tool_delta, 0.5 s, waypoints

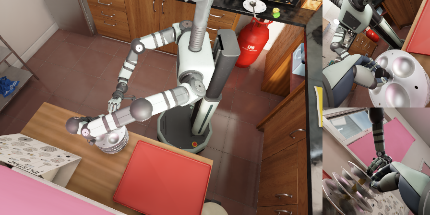R -256 907 462, -16 41 -90, -8 -91 -40, 0, tips 10 33 104, 17 44 105, 4 46 105, -8 36 47. L -273 874 379, 0 100 1, -66 1 -75, 28, tips 16 -18 104, 19 -60 106, 4 -58 105, -9 -36 47. Base. Camera 1049, 0 87 49, 100 0 0

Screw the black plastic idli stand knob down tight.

R499499501501500502500t503525487i500488494m501487493r500500500 L501501500500501500518t497508500i501491500m501488500r500501505
